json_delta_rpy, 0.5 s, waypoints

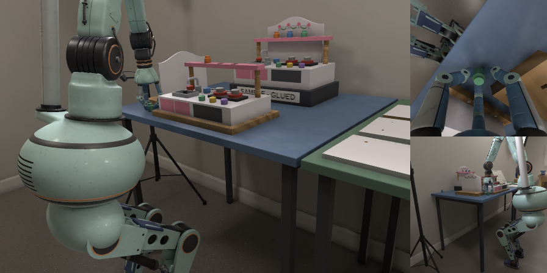R 236 176 785, 0 0 -100, 98 21 1, 21, tips 0 -17 147, 16 9 147, -17 10 147. Base. Camera -454 -860 1060, 65 69 -32, 71 -70 -7

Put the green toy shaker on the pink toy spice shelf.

{"arm": {"position": {"x": 1.2, "y": -3.4, "z": 10.1}, "rotation": {"roll": 0.0, "pitch": 0.0, "yaw": 0.5}, "grip": 0.03, "thumb": {"thumb_x": 0.0, "thumb_y": 12.0, "thumb_z": -6.3}, "index": {"index_x": -15.8, "index_y": -9.2, "index_z": -9.5}, "middle": {"middle_x": 15.1, "middle_y": -8.6, "middle_z": -8.3}}, "base": {"forward": 0.0, "left": 0.1, "turn_left": 0.0}}
